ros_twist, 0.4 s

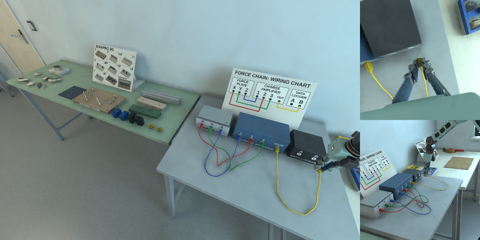R 642 -36 918, 20 5 -98, 25 -97 0, 13. Base. Camera -19 191 1521, 54 48 -69, 67 -75 0

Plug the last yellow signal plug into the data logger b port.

twist: {linear: {x: 0.021, y: 0.034, z: 0.002}, angular: {x: 0.01, y: 0.00, z: 0.08}}
gripper: {position: 0.000}
cmd_vel: {linear: {x: 0.000, y: 0.000}, angular: {z: 0.000}}
